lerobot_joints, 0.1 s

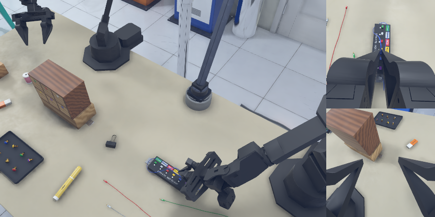R joints -50 -21 131 47 81 81, 309 -537 188, 49 54 -69, 64 -76 -13, 66. L joints 35 1 133 65 33 78, 306 172 69, 8 -66 -74, -99 -11 -2, 2. Camera 628 401 880, -45 -42 -78, -67 74 -1
{"right_j1.pos": -49.7, "right_j2.pos": -20.9, "right_j3.pos": 130.8, "right_j4.pos": 46.9, "right_j5.pos": 81.5, "right_j6.pos": 81.0, "right_grip.pos": 100, "left_j1.pos": 35.4, "left_j2.pos": 0.8, "left_j3.pos": 132.8, "left_j4.pos": 65.4, "left_j5.pos": 32.8, "left_j6.pos": 78.1, "left_grip.pos": 3}

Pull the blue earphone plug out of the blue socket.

{"right_j1.pos": -49.7, "right_j2.pos": -20.9, "right_j3.pos": 130.8, "right_j4.pos": 46.9, "right_j5.pos": 81.5, "right_j6.pos": 81.0, "right_grip.pos": 100, "left_j1.pos": 36.0, "left_j2.pos": 0.0, "left_j3.pos": 133.1, "left_j4.pos": 65.4, "left_j5.pos": 32.5, "left_j6.pos": 78.5, "left_grip.pos": 0}
